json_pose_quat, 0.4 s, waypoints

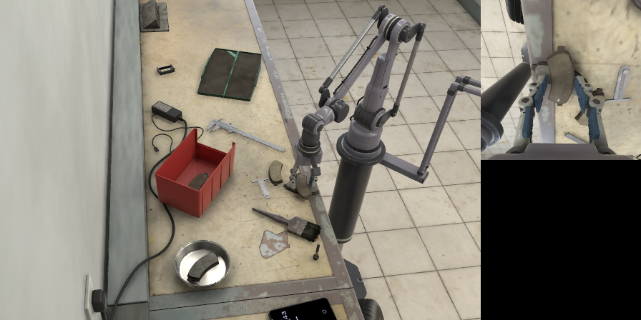R 306 -55 34, 1 0 -100, 71 -71 0, 47. Camera 1392 443 1247, -60 -41 -69, -59 81 4
{"arm": {"position": [0.306, -0.055, 0.034], "rotation": [0.001, -0.924, -0.383, -0.003], "gripper": 0.047}}

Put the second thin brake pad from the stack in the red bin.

{"arm": {"position": [0.306, -0.056, 0.044], "gripper": 0.037}}
